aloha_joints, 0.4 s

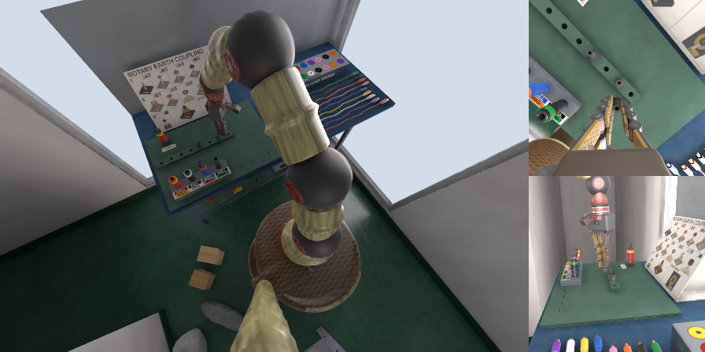R joints -4 20 28 89 3 41 -47, 631 49 981, 4 4 -100, 75 -67 1, 15. Torso joints 268. Camera 31 163 1737, 36 -20 -91, -48 -88 0
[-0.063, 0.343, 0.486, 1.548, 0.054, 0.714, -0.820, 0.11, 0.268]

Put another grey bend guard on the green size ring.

[-0.113, 0.171, 0.514, 1.707, 0.097, 0.628, -0.519, 0.07, 0.268]
